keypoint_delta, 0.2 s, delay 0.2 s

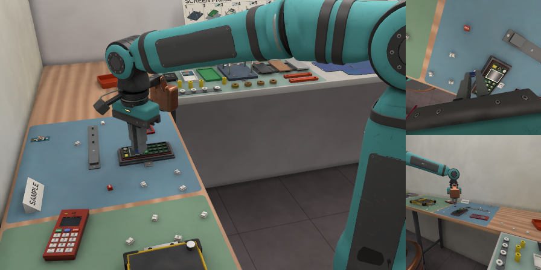R -156 481 793, 0 100 0, -82 0 57, 12. Camera 1372, 0 49 87, 100 0 0

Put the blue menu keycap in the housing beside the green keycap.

R501500540490501497510501505
